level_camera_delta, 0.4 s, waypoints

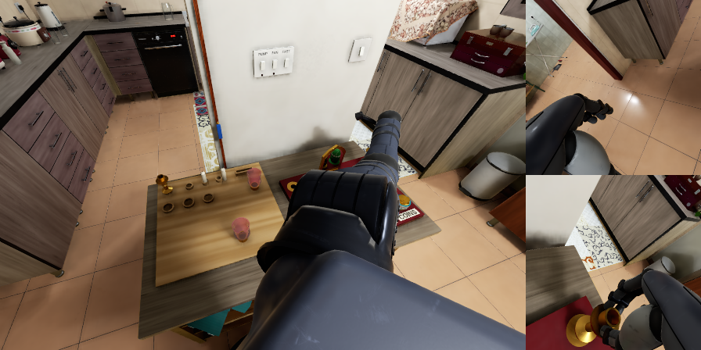R 479 596 712, 0 100 0, 62 0 78, 18, tips 14 31 123, 23 64 125, 6 64 125, -10 43 56, -22 42 50. L -470 428 -212, 0 100 0, 96 0 -29, 96, tips 15 12 123, 21 -106 124, 4 -106 125, -13 -107 122, -28 -104 102. Base. Head -61 47. Camera 725, 0 73 68, 100 0 0

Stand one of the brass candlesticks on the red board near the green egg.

R497514500500500500485t501513496i499492498m500494498r500500500l500500500 L500500499 B500500500
